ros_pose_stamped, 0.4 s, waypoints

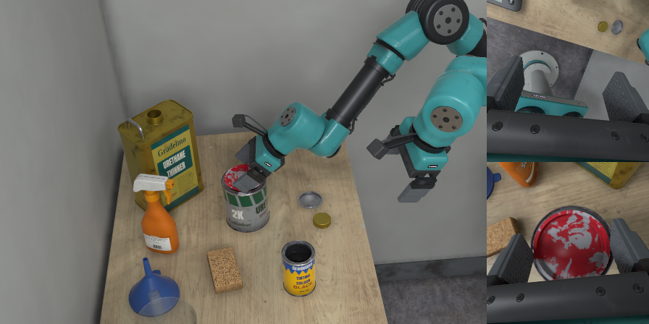R 807 -4 152, 72 3 -69, 5 -100 0, 91. L 479 271 391, 36 -18 -92, 25 -93 28, 94. Camera 612 1257 1259, 11 -75 -65, -99 -9 -8
right_pose: {position: {x: 0.8066, y: -0.0044, z: 0.1523}, orientation: {x: -0.919, y: -0.022, z: -0.393, w: 0.008}}
right_gripper: {position: 0.0911}
left_pose: {position: {x: 0.4793, y: 0.2709, z: 0.3906}, orientation: {x: 0.967, y: 0.150, z: 0.166, w: 0.119}}
left_gripper: {position: 0.0940}

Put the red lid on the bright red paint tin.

right_pose: {position: {x: 0.8060, y: -0.0045, z: 0.1512}, orientation: {x: -0.919, y: -0.022, z: -0.393, w: 0.008}}
right_gripper: {position: 0.0940}
